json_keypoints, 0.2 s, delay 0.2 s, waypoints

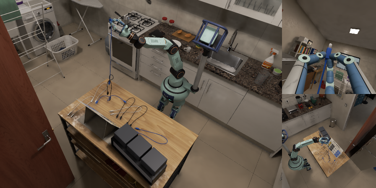R 535 -352 879, 40 -75 53, -84 -53 -12, 6, tips 0 -17 146, 6 5 145, -4 6 142. Base. Camera 1502 632 1574, -57 -40 -72, -62 78 6
{"arm": {"points": [487.3, -261.8, 815.9, 545.8, -345.1, 880.7, 524.3, -358.7, 877.6], "thumb": [0.0, -16.7, 146.1], "index": [6.4, 5.2, 145.0], "middle": [-4.2, 6.3, 141.6]}, "base": [0.0, 0.0, 0.000]}

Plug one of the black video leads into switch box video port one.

{"arm": {"points": [505.9, -214.0, 815.8, 571.8, -290.4, 882.8, 544.6, -310.0, 878.8], "thumb": [1.0, 7.5, 132.1], "index": [-15.6, -10.8, 127.0], "middle": [14.9, -11.6, 123.5]}, "base": [0.2, 0.3, 0.000]}
